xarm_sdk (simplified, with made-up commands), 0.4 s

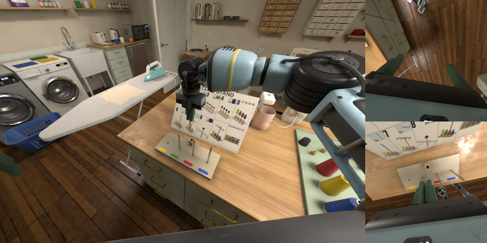R 555 -82 215, -2 -2 -100, -59 -80 3, 7. L 280 396 311, 0 0 -100, -43 90 0, 110. Base. Camera 147 -8 565, 74 -7 -67, -10 -100 0
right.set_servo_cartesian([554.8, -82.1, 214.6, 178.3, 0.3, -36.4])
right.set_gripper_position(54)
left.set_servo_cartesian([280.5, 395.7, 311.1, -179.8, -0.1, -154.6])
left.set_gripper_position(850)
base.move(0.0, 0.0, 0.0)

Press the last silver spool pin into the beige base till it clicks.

right.set_servo_cartesian([570.0, 8.2, 181.0, 178.6, 0.1, -36.3])
right.set_gripper_position(0)
left.set_servo_cartesian([280.5, 395.6, 311.2, -179.8, -0.1, -154.6])
